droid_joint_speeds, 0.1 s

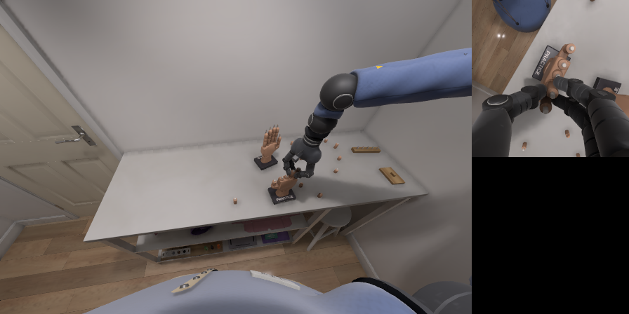R joints 117 49 -122 135 -67 4 132, 549 -239 1057, 1 5 -100, 76 64 4, 8, tips 0 -17 177, 15 14 179, -15 13 178. Torso joints 793. Base. Camera 134 -4 1607, 67 3 -75, 4 -100 0

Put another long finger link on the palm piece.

[0.00, 0.00, 0.00, 0.00, 0.00, 0.00, 0.00, 0.91, 0.000, -0.016, -0.008, 0.000, 0.023, 0.000, 0.000, 0.021, 0.002, 0.000, 0.000, 0.000, 0.00]
